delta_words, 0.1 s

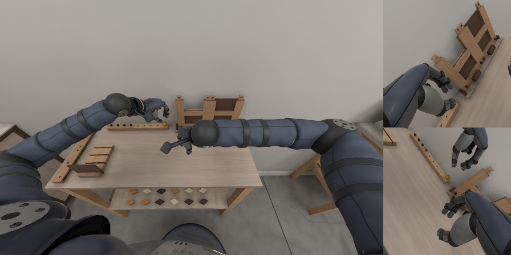R -24 446 302, 0 100 0, -43 0 90, 31, tips 15 24 124, 24 70 125, 6 70 125, -10 40 66, -21 39 59. L -133 406 440, 14 97 21, -52 25 -81, 18, tips 15 -31 125, 24 -63 125, 7 -63 125, -10 -40 66, -21 -39 60. Base. Head 12 47. Camera 617, 0 73 68, 100 0 0

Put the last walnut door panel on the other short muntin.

R left 1 near 1 tipaway 0 close 1t500500500m500500500r500500500l500500500 L left 56 down 14 near 28 tipnear 1 ccw 6 close 1t500500500i500501500r500500500l500500500 E501500
